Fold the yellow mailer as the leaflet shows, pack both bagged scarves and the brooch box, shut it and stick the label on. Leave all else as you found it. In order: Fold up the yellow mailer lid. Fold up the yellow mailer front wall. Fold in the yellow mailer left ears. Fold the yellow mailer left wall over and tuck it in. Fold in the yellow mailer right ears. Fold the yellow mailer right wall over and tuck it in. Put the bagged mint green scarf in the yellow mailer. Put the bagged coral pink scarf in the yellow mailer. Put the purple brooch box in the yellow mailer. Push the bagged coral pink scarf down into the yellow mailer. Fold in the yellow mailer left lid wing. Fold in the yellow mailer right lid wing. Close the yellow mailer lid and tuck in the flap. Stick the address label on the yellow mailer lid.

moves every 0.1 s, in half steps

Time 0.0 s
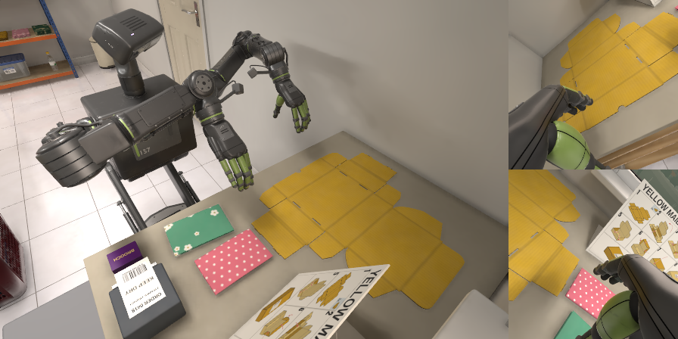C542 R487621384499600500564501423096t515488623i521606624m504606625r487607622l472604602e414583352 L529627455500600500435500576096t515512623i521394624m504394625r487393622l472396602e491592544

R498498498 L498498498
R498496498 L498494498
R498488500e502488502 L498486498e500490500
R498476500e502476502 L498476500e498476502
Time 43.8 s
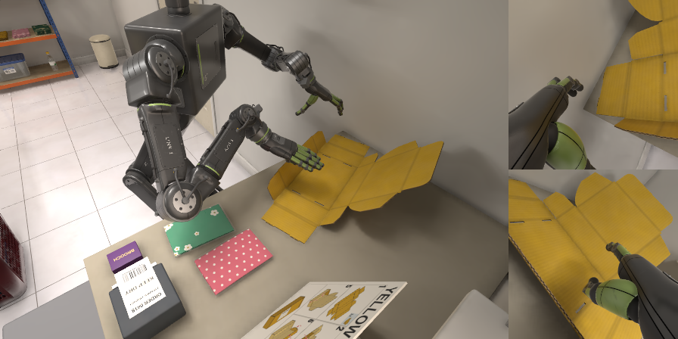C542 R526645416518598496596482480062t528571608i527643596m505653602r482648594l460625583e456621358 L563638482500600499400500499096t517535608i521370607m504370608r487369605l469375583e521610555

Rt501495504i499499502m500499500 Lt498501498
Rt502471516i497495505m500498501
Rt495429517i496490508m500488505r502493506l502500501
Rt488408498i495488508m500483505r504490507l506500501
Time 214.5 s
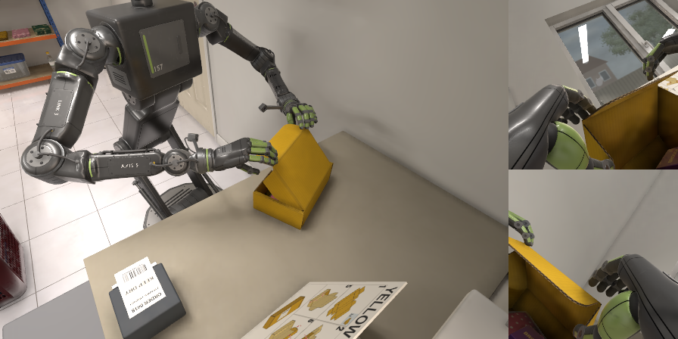C542 R506620394575565511565424504055t515512625i521582626m504582626r487582622l472585610e380606376 L537627436515542411493591541067t515494624i521412625m504412626r487413622l472411609e509614560

R513474549498532542500 Lm500501499
R517474549498534546500
R523476547499532548500
R530484542505530550500 Li500502501
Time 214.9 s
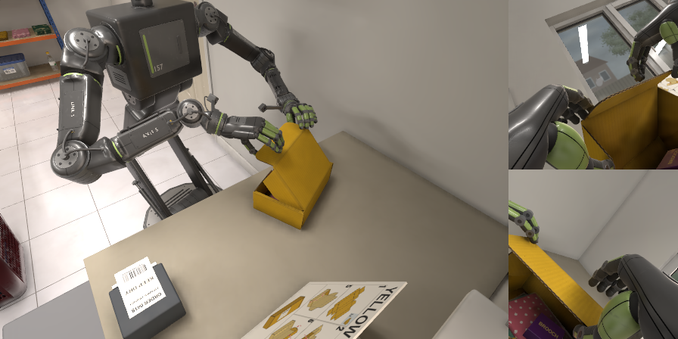C542 R510615404551586495585449487056t515511625i521582626m504582626r487582622l472585610e397607378 L537626436515542411493591541067t515494624i521412625m504413625r487413622l472411609e509614559

R536488536511528551500t500501500e635458519
R540490532513526551500t500502500 Lm500501500
R540492530515526551500 Li500504500
R539494528514522545500t501504500 Lt500498500i501500500m500501500r500502500l501502500
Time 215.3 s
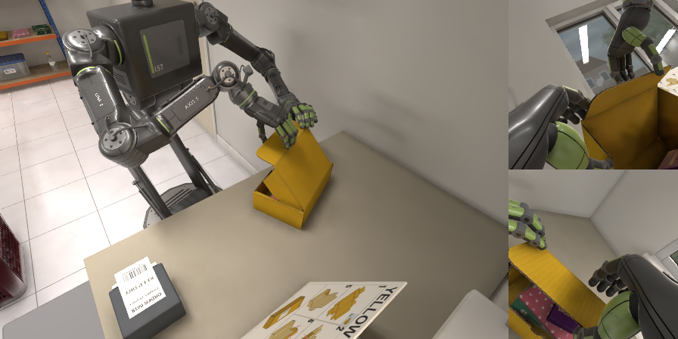C542 R517614411514599498593486466058t514509624i521582626m504582626r487582622l472585610e426597384 L538626436515542410493591541068t515494624i520410626m504412625r487413622l472411609e509614559

R535500524512520537500 L498500502t500494500i501502500r500503500l501503500
R523518513505514520500t501505500 L501488520t501491500i500504500m500502500
R514534503t502506500 L508476538502500500500i500504500
R504532494496502494500 L522480535510500501500t500505500m500500501r500497500l500498500
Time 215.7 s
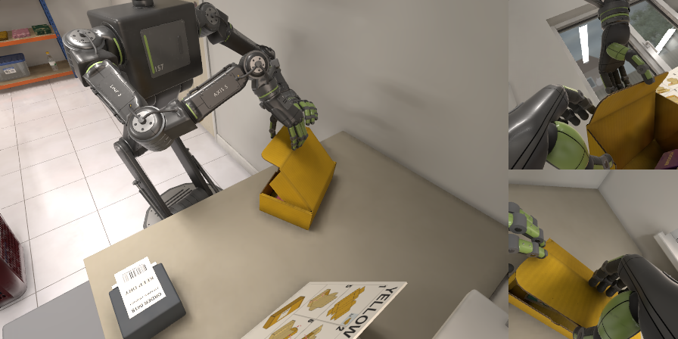C542 R523617415497600502590504456057t515509625i521582626m504582625r487582622l472585610e437593392 L539624441515543411492590542059t516486624i521412626m504414625r487415622l473414609e510611564

R500522494495500490500 L539494522520500503500l500500501
R500516492495500490500t500506499 L564512509532500506500m500499500l500499500
R500514492495500490500t500506499 L580524502542500508500l500498500
R498512494497500490500t500506499 L580526498546500508500e556412465
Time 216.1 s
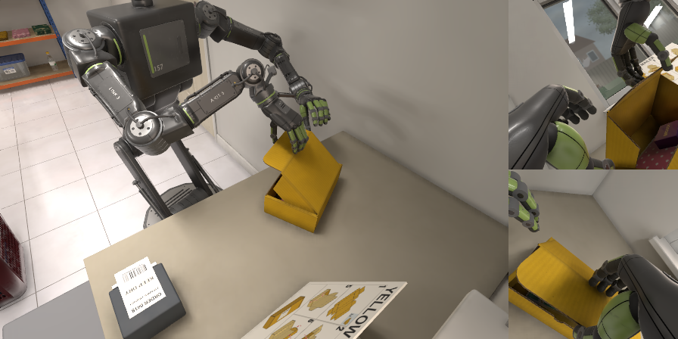C542 R524620414505600497590495456056t515511624i521583626m504582625r487582622l472585610e435597391 L552627444513562422489579561066t515494624i521412625m504413625r487412622l473413610e519597563

R496512496496500492500 L572524494544498508500e549418455
R496510496496500492500t500506500i499498499 L561524485542498508500e548416436
Rm501499500 L546526468542500508500e545414414
L537526454544500508500e538414390
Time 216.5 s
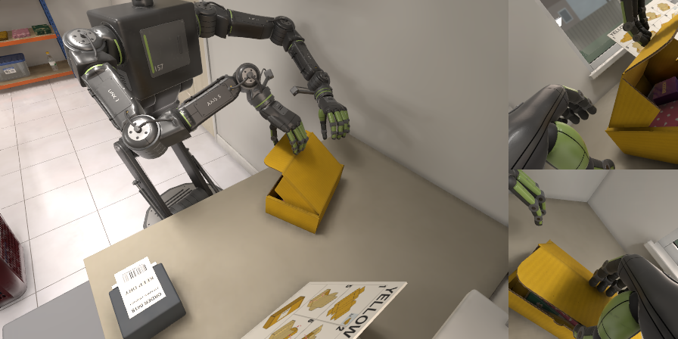C542 R524621414510599495589488457056t516511624i521582625m504582625r487582622l472585610e433598391 L566634441509584446485555582067t515494624i521412625m504412625r487412622l473410609e529579549

L525530437548498509500e526412361
Rt499506500e498502500 L514532427548498509500e507420338
L494536432536498506500e492454357
Ri500498501 L477542445524498503500
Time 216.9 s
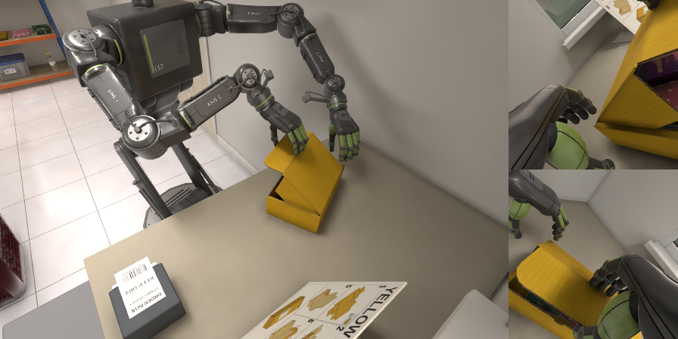C542 R524621413510599495589489456056t515511624i520582625m504583625r487582622l472585610e433598391 L570642428504597474482526595067t515494624i521412625m504412625r487412622l473410609e531564518

Rm500498501 L464548456516500501500
Ri501498501 L458552466512502501500i501501500
Rm500497500 L453552485i502505501
Rt500506500i501498500 L450552501i505508501
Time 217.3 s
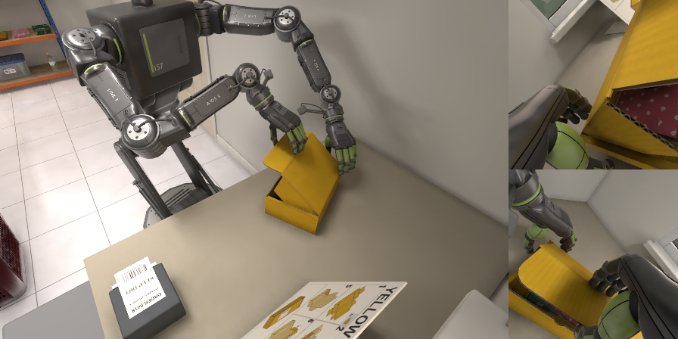C542 R524621414510599495589488456055t514512624i521582626m504582626r487582622l472585610e433598391 L566647420507598480479521596070t515494624i516406624m503412625r487412622l473410609e529564508

L456552504508506506500i507509502
Li508513502
Li509515503m502503500
Rt501507500 Li509517503m502504501
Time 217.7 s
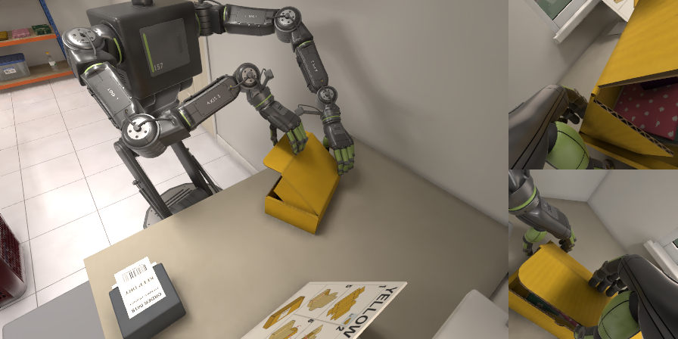C542 R524621414510599495589488456056t514511624i521582626m504582625r487582622l472585610e433598391 L565648421508597477478524595072t515494624i515404623m503410625r487412622l473410609e529565510

R498504498t501501501i500505500m501505500r500507500l500505499 L466542500i510518503
R490504503t502490501i500515499m501514500r500515500l500510497 L492514492508506506500i510520503m502504501
R479502509t502487500i500517499m501517500 L519488483504502506500i509520502
R479502509t501488500i500513499m501518500r500508499 L527492481506504504500i506517501m501500500
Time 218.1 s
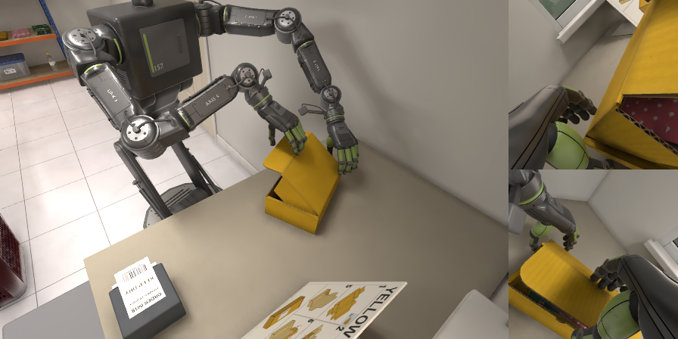C542 R522621415510599495589489456074t515503625i521595625m504590625r487595622l472593607e432599390 L568646418506597477476524594063t515494624i523418626m505414626r487412622l473410609e529565507

R486502505502498504500t500494499i500503500m501515499 L523506485510506503500i503508500m499499499e484530455
R492498502505496512500i500499500m500512499 L510524495510506503500i501501500m499498499e486542467
R498494500511496521500 L498536502508502502500i501497500e491544479
R502490498513498525500i500498501m500505500 L488530505i500495500m500499500
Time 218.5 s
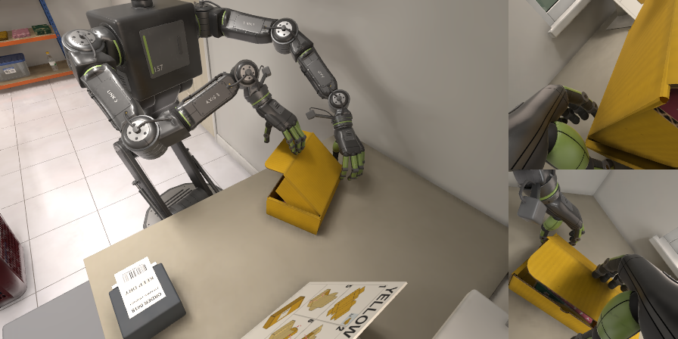C542 R521620415502600499590497457087t516497625i521598625m504601624r487597621l472595607e434597391 L572650416504598483479518596061t515494624i526424626m504413625r487412622l473410609e526572501

R502492498511498525500i500498501m501503500 L480522507i499493500
R500496498507496514500 L482510507i499494500
R498500500i500498500m501502500 Li499496500
Ri500498500 Li499498500
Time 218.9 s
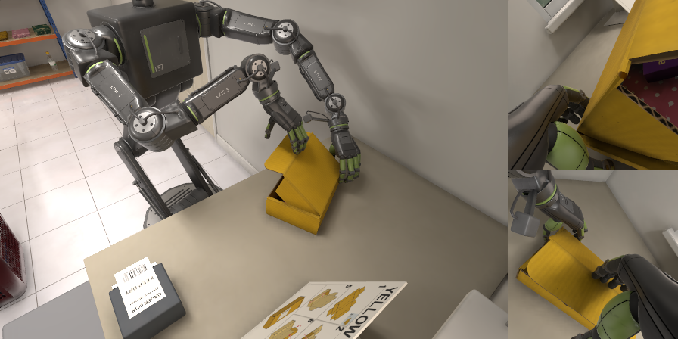C542 R521619415491600504590510458086t516497624i521597626m504600625r487597621l472595607e437594392 L570653417504598483478518596066t515494624i524414626m504412625r487412622l473410609e527572503

Rm501501501 Li498499500
R498502498t499506500i500494500m500495501r500493500l500491502 Li498499499
R510502493t499512500i500488500m500488501r500487500l500490502 Li498499499
R523502485498500496500t500512500i500488500m500493500r500487500l500492502
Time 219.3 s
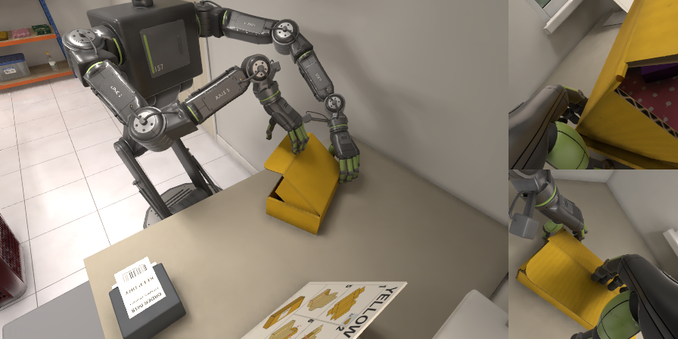C542 R522619415491600504591510459074t515503625i521590626m504595626r487590621l472587608e438593393 L569653417503598483478517596066t515494624i521413625m504412625r487412622l473410609e527573503

R521502483t500501500i500501500m500501500r500499500l500502501
R515504485498498496500t501513500i500495500m500498500r500497500l500499500
R509504486498498496500t501519498i500493499m500493499r500497500l500497500
R507506486498498496500t501520498i500494499m500491499r500496500l500497500 Li501501501
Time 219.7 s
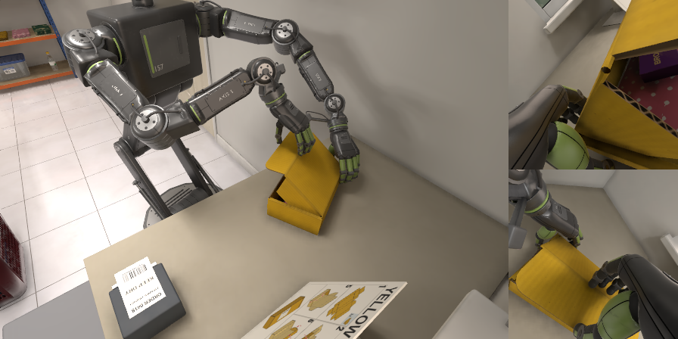C542 R527619412495600503591506460051t516517624i521578625m504588625r487584621l473585609e439593393 L569653417503598483478517596067t515494624i520412625m504412625r487412622l473410609e527573503

R511516489498500496500t501512498i500496500r500498500l500499500
R515524491496500494500t499488501i500508501m500497500l500501500
R508524492493502486500i500515502m500498501l500500499 Li501502500
R500520496487502473500t499486501i501522502l500501500e469528484
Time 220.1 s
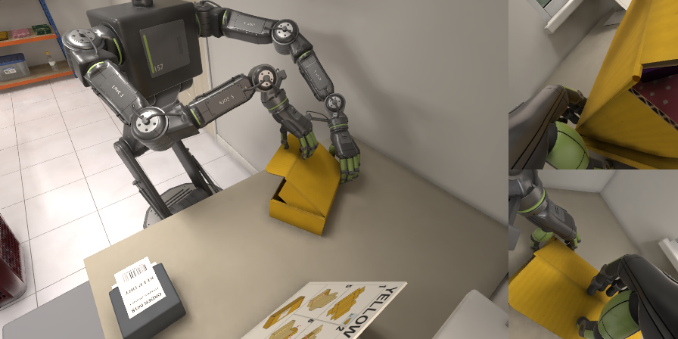C542 R530622410501600500592499460042t515517624i520566623m504583625r487582621l472584609e438595393 L570653418504598483478517596067t515494624i519411625m504412625r487412622l473410609e527573503

R498520498486500469500i501525502 Li502503500
R500522498488500469500t500498500i502529502
R502524496489500473500i502533502r500501500l500499500 Li503504501
R506524496489500477500i502535501 Li503505501
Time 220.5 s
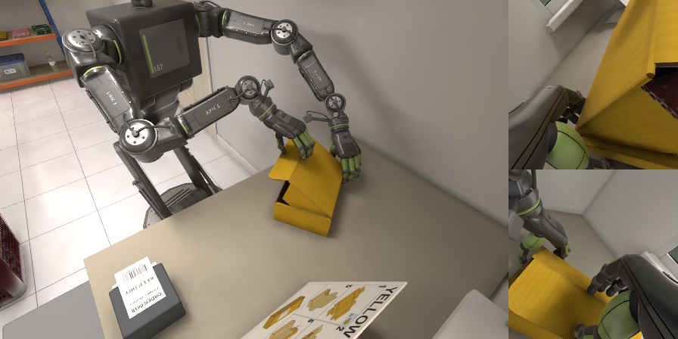C542 R530625410523597490589475461047t515512624i520566623m504582626r487582621l472585609e430602390 L571653418504598483477517596068t515494624i518410625m504412625r487412622l473410609e526573502

R506520498493500488500i503538500
Ri503540499 Li505506500
Ri504541498 Li506507500
Ri504541497 Li507507501
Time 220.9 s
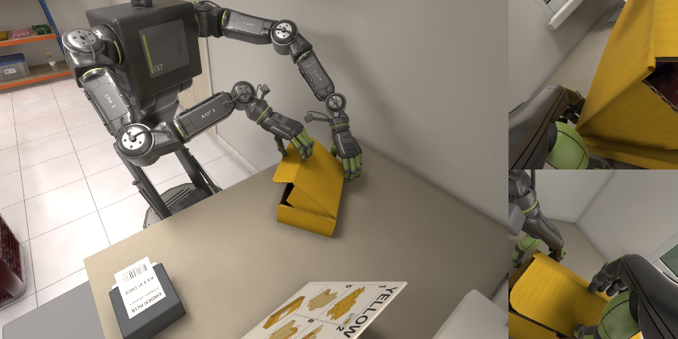C542 R530625409529595487587468462049t515512624i520571623m504582626r487583621l472584609e428604390 L571653418504599483475517595068t515494624i516410625m504412625r487412622l473410609e526573502

Ri505541497 Li507508501
R508518500i505541496 Li508508501
Rt500499500i506540496 Li508509501
Li508510501
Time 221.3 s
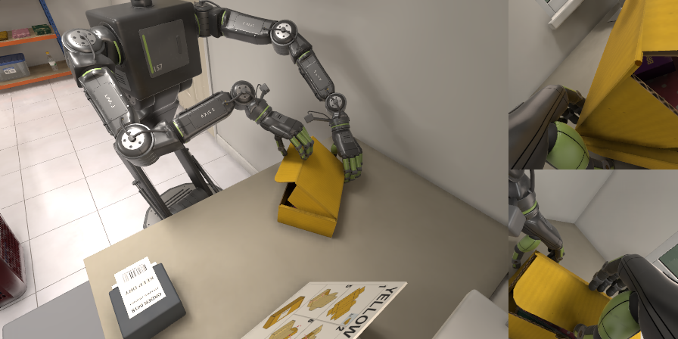C542 R530624409530594487586467462052t515512624i520576624m504582626r487583621l472584609e428604390 L572653418504599484475517595068t515494624i517410625m504412625r487412622l473410609e526573502

Li508510501
R508520502502498506500t500506500i503514502m500494499r500494500l500494500 L478500495i509510501
R506506500507496516500t500512500i502501502m500487499r500488500l500488500 L492500492500504500500i509511501
R506490498511492527500t500508500i501499502m500488500r500488500 L504498492498498500500
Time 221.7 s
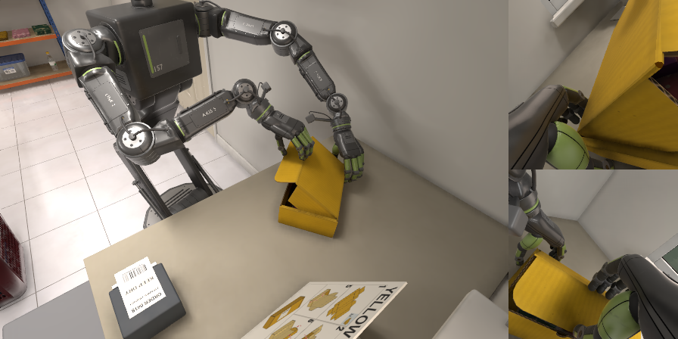C542 R530624409525596490589473462050t515511625i520573624m504579626r487574622l472575609e429603390 L573653417504599484473517595065t515494624i523416626m504412625r487412622l473410609e526573501

R506486498511488527500t500501500i501498501m500501500r500495500l500495500 L502500496498500498500i507508500
R504490500511488525500t500501499i500497500r500497500l500498500 L498500500i505505499
R502496500509488525500t500508499i500498500m500496499 L494498502500502498500i503503499
R500496500505488518500t501520497i500493498m500492498 Li501501500
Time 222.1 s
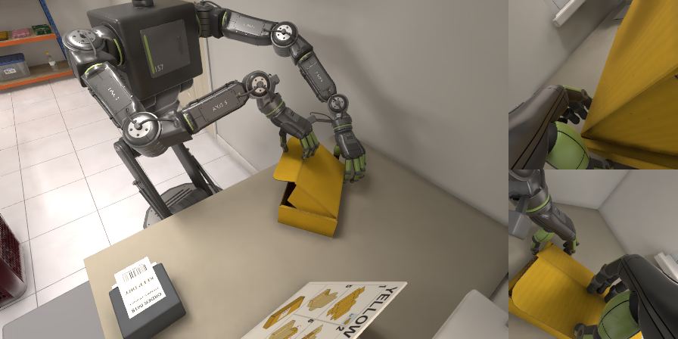C542 R531622409507600497595492469043t516515624i520569625m504577625r487570622l473572609e434596390 L574653417505598483472518594063t515494624i528420625m504412625r487412622l473410609e526574501

R496498502498492492500t502530494i500489498m500489498 Li500499500
R492504504490498465500t501520496i500492498m500494498 Li499497500
R490508503485500453500t500507498i500496499 Li497495500
R490506505487500453500e448548491 Li495495500
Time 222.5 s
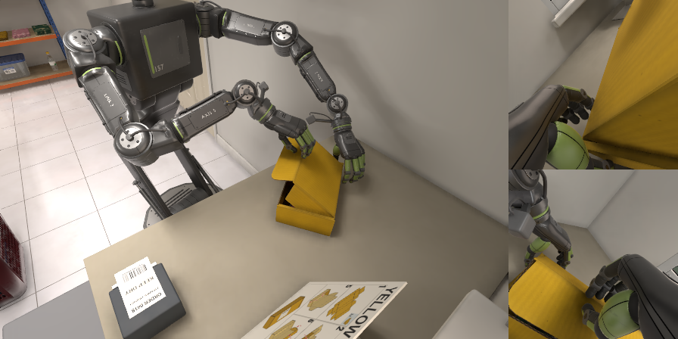C542 R531623409531595490590467472012t517538620i520561623m504569623r487569622l473572609e428602388 L573653417505598483473518595065t515494624i526416625m504412625r487412622l473410609e526573501

R492504504492500471500t499493502i500502501m500502501 Li495496500
Rt498484505i501508503m500501502 Li496498500
Rt498482505
Rt498484504
